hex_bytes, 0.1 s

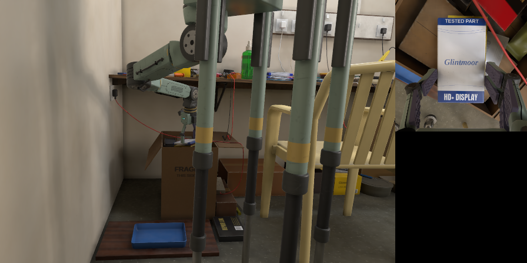R -30 322 1504, 1 99 17, 72 -12 68, 84. Camera 764, 1 18 98, 100 -3 0

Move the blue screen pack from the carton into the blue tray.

7847CF7767F086D7FC60F
